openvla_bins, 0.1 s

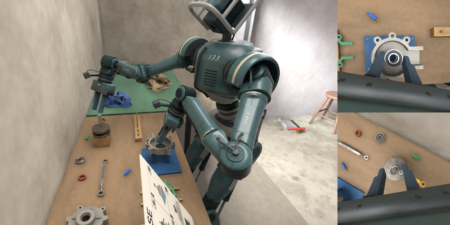R -315 -17 963, -28 95 11, -77 -29 57, 36. L -33 99 877, -45 79 42, 6 -44 89, 39. Base. Camera 598, 2 -90 -44

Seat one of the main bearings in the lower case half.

128 128 128 128 128 128 84 129 133 131 128 128 127 3 128 128 128
